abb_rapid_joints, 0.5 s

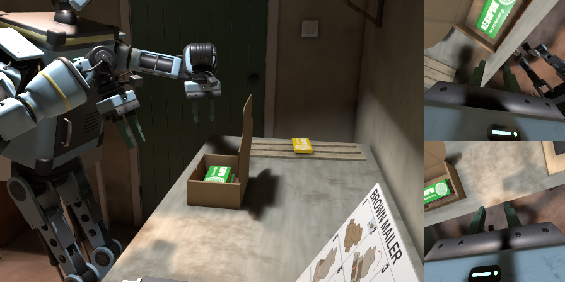R joints 70 58 -42 129 66 -102 54, 438 -291 241, 41 0 -91, 2 -100 1, 40. L joints 90 22 -66 95 76 -110 6, 480 97 211, 3 2 -100, -87 -48 -3, 40. Torso joints 490. Base. Camera 941 -1182 556, -31 90 -30, 95 32 0
T_ROB_R: MoveAbsJ [70.0,58.5,-41.8,129.0,65.6,-102.3,54.2], vmax, fine, tool0;
T_ROB_R: g_MoveTo 40.2;
T_ROB_L: MoveAbsJ [89.7,22.3,-66.2,95.2,75.7,-109.6,6.4], vmax, fine, tool0;
T_ROB_L: g_MoveTo 39.7;
Set_torso [490.3];
Set_base [0.0,0.0,0.0];

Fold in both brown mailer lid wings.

T_ROB_R: MoveAbsJ [70.0,58.5,-41.8,129.2,65.6,-102.3,54.2], vmax, fine, tool0;
T_ROB_L: MoveAbsJ [89.7,22.3,-66.1,95.3,75.7,-109.6,6.5], vmax, fine, tool0;
Set_base [17.8,-52.9,6.1];
